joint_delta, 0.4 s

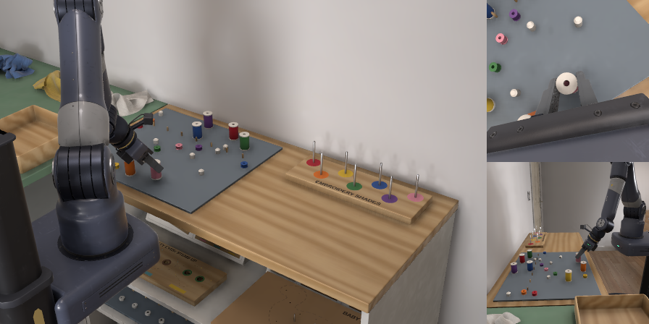R joints -42 46 112 -85 31 140, 435 180 60, 55 -20 -81, -34 -94 0, 29. Torso joints 534. Base. Camera -700 -991 1009, 69 52 -51, 59 -80 -3

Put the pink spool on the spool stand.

R627450522455457434495 B500500500
